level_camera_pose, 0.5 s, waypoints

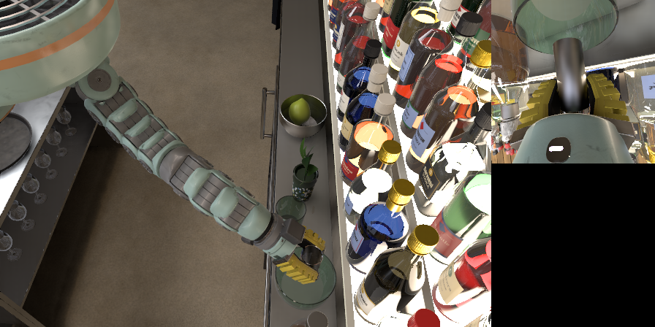R 131 721 328, 78 56 -28, 33 1 94, 36. Camera 2117, 0 79 61, 100 -1 0
R533680332578556472533501594036

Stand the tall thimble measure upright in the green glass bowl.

R533694332572556459550500587027
